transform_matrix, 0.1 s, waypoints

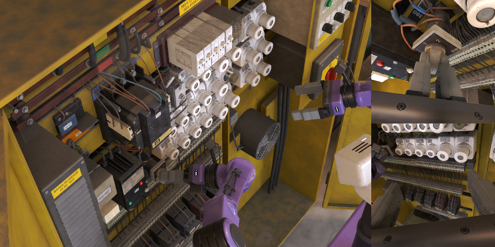R 419 -303 1213, 82 47 -34, 47 -88 -6, 93. L 597 60 1102, 85 46 -26, 0 -50 -87, 14. Camera -92 671 2351, 46 -47 -75, -76 -65 -6
right matrix: 0.325 0.473 0.819 0.419 0.106 -0.879 0.465 -0.303 0.940 -0.064 -0.336 1.213; gripper: 0.093
left matrix: 0.528 0.001 0.849 0.597 -0.735 -0.500 0.458 0.060 0.425 -0.866 -0.263 1.102; gripper: 0.014

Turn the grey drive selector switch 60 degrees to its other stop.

right matrix: 0.325 0.473 0.819 0.434 0.107 -0.879 0.465 -0.278 0.940 -0.064 -0.336 1.239; gripper: 0.060
left matrix: 0.527 0.002 0.850 0.591 -0.738 -0.495 0.459 0.060 0.422 -0.869 -0.260 1.102; gripper: 0.032
